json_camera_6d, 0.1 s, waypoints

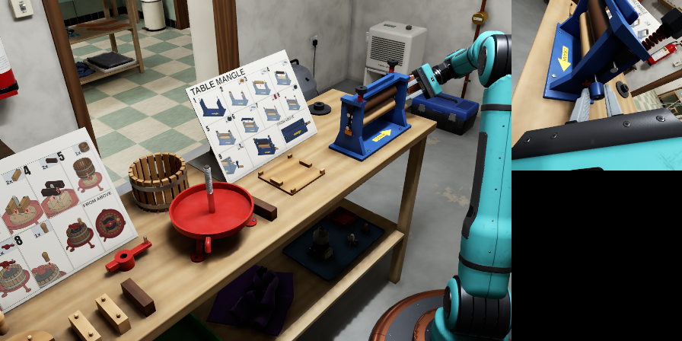R 507 -261 1570, -88 48 1, -48 -88 -4, 25. Base. Camera 765, -4 -83 -55
{"arm": {"position": [0.507, -0.261, 1.570], "rotation": [0.012, 0.043, -0.999, -0.477, -0.878, -0.044], "gripper": 0.025}, "base": [0.000, 0.000, 0.000]}

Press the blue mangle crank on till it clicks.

{"arm": {"position": [0.508, -0.262, 1.571], "rotation": [0.017, 0.049, -0.999, -0.471, -0.881, -0.051], "gripper": 0.036}, "base": [0.000, 0.000, 0.000]}
